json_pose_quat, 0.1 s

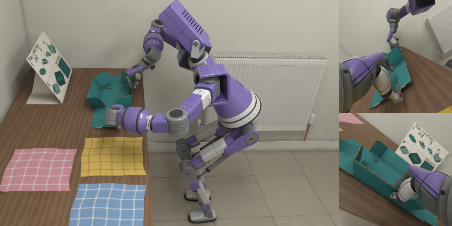R 454 -131 78, 4 0 -100, 100 -3 4, 0, tips 15 35 124, 20 47 124, 4 48 123, -12 47 122. L 516 163 46, -2 -41 -91, 3 91 -41, 28, tips 16 -16 109, 16 -75 107, 6 -43 74, -10 -40 66. Base. Camera 471 1662 1051, -11 -84 -54, -99 9 6
{"right": {"position": [0.454, -0.131, 0.078], "rotation": [0.016, 0.718, 0.695, 0.014], "gripper": 0.000, "thumb": [0.015, 0.035, 0.124], "index": [0.020, 0.047, 0.124], "middle": [0.004, 0.048, 0.123], "ring": [-0.012, 0.047, 0.122]}, "left": {"position": [0.516, 0.163, 0.046], "rotation": [0.007, -0.018, -0.977, 0.211], "gripper": 0.028, "thumb": [0.016, -0.016, 0.109], "index": [0.016, -0.075, 0.107], "middle": [0.006, -0.043, 0.074], "ring": [-0.010, -0.040, 0.066]}, "base": [0.000, 0.000, 0.000]}

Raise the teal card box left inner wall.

{"right": {"position": [0.455, -0.131, 0.084], "rotation": [0.026, 0.721, 0.692, 0.021], "thumb": [0.020, 0.064, 0.111], "index": [0.019, 0.028, 0.114], "middle": [0.005, 0.041, 0.119], "ring": [-0.011, 0.043, 0.120]}, "left": {"position": [0.516, 0.163, 0.033], "rotation": [0.008, -0.018, -0.976, 0.217], "gripper": 0.022, "thumb": [0.017, -0.022, 0.107], "index": [0.017, -0.070, 0.106], "middle": [0.006, -0.043, 0.072], "ring": [-0.010, -0.040, 0.064]}}
